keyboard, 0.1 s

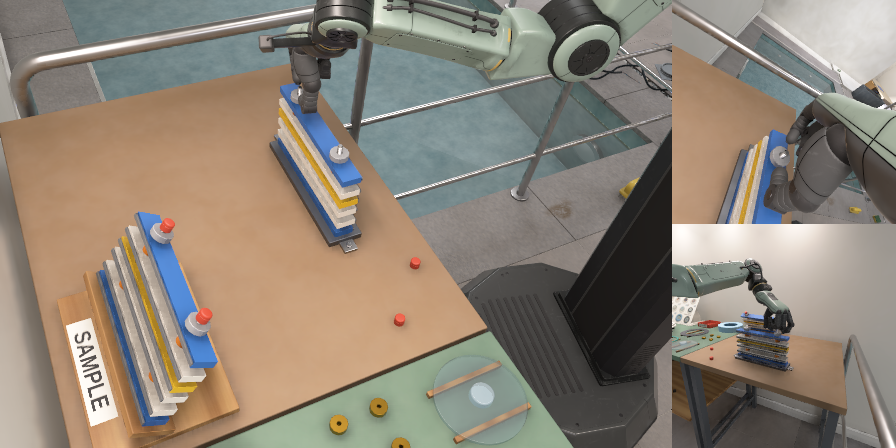R 3 658 853, -1 100 -1, -21 1 98, 24, tips 22 26 129, 22 87 131, 8 52 89, -14 48 79. Base. Camera 812, 7 75 66, 100 -9 0

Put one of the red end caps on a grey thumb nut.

> d5 r13 s10 q4 j1 x1
